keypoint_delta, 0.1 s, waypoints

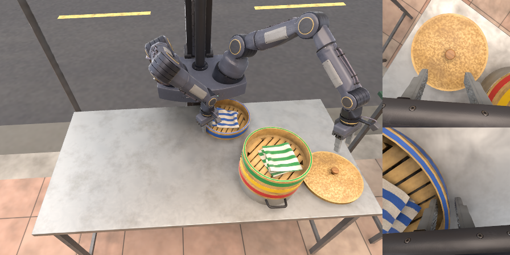R 58 1021 869, 0 100 0, -79 0 -61, 28. L 599 850 626, 14 97 -19, -84 2 -54, 61. Base. Camera 1796, -2 76 65, 100 2 0

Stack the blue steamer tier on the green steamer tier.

R501500500476500483520500517 L500500500500500500500500500 B500500500
